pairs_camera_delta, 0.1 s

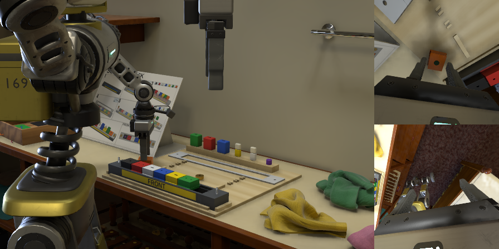R 41 -75 841, 0 97 24, 0 24 -97, 110. L -136 96 1794, 1 97 24, -8 24 -97, 50. Base. Camera 1361, 0 -97 -24

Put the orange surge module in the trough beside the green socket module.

R: position x=+0 y=+0 z=+0 | L: position x=+0 y=+15 z=+4 rotation rx=+0.0 ry=+0.0 rz=+0.0
